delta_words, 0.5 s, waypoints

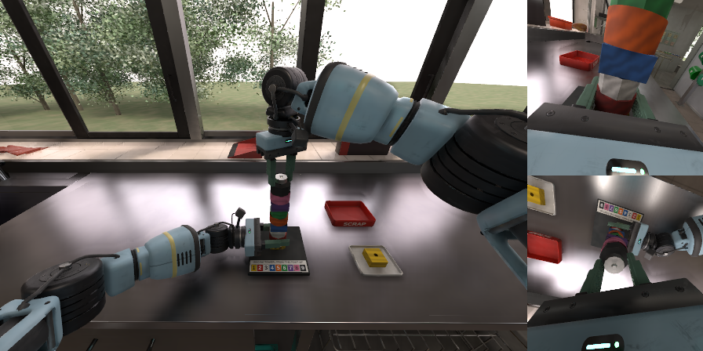R 43 232 384, 1 100 0, -88 1 -48, 41. L 63 441 386, 100 0 6, 6 0 -100, 51. Base. Camera 512, 0 50 86, 100 0 0

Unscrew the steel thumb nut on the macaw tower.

R up 2 cw 41 open 12 L right 0 tipaway 0 close 10 B500500500
